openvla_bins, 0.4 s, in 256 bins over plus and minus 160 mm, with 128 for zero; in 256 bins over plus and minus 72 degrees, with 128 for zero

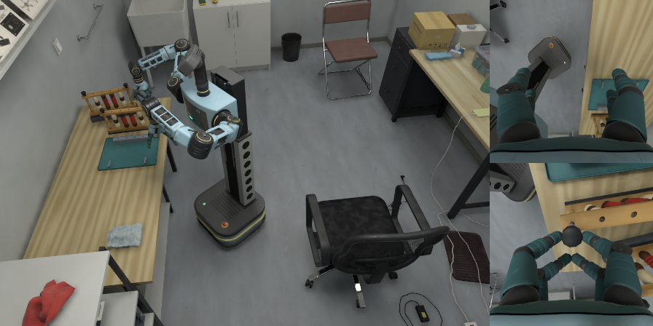R -630 -404 2147, 6 67 74, -100 2 5, 25, tips 19 -19 131, 19 21 131, -19 7 127, -19 -7 127. L -402 -102 1667, 5 67 74, -100 10 -2, 112, tips 19 66 131, 19 -66 131, -19 -66 131, -19 66 131. Base. Camera 2262, -5 -68 -74

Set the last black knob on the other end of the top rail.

128 132 130 128 128 128 23 128 128 128 128 128 128 128 128 128 128 128 128 128 128 128 128 128 128 255 128 128 128 128 128 128 128 128 128 128 128 128 128 128 128
